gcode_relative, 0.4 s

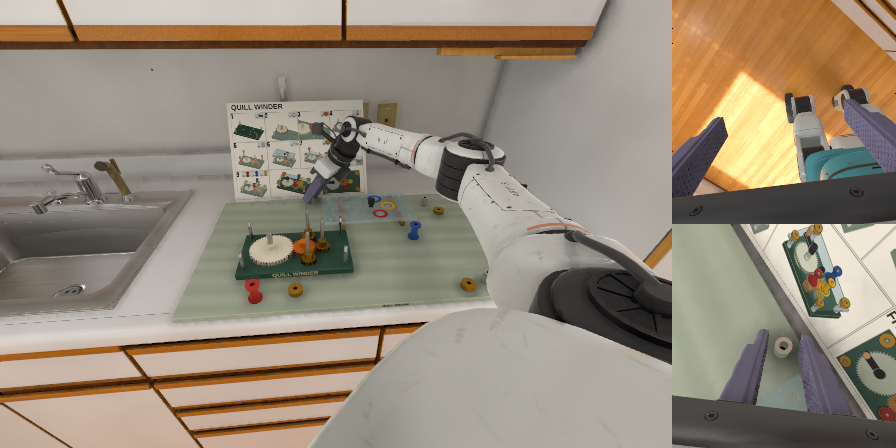R 637 -591 38, 56 7 -83, 12 -99 0, 34. L 319 192 244, 0 0 -100, 0 -100 0, 128. Base. Head -51 35. Camera 125 -69 442, 51 -64 -57, -78 -62 0

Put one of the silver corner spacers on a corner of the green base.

T1 G91 G1 X0.4 Y-0.2 Z-3.0 A0.0 B0.0 C0.0 S0.0
